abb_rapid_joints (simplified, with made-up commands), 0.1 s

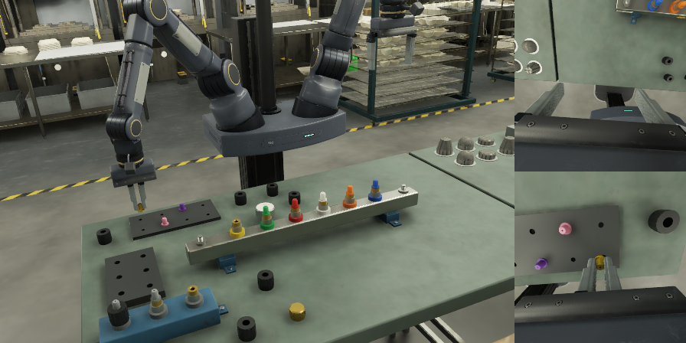R joints 41 31 -13 102 -10 32 -44, 314 -525 881, 0 0 -100, 0 -100 0, 12. L joints -12 7 4 97 -20 82 19, 394 206 1186, 0 0 -100, 0 -100 0, 110. Torso joints 586. Base. Camera 1429 -552 1437, -86 29 -41, 34 94 -7
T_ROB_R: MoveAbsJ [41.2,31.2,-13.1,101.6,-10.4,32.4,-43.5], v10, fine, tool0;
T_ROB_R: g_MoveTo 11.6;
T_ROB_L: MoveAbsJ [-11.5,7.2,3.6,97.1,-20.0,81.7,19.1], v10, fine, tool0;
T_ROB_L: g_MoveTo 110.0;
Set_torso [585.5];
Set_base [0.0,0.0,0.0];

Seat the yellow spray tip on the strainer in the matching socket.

T_ROB_R: MoveAbsJ [33.8,28.9,-14.4,101.0,-11.7,37.1,-37.1], v300, fine, tool0;
T_ROB_R: g_MoveTo 6.6;
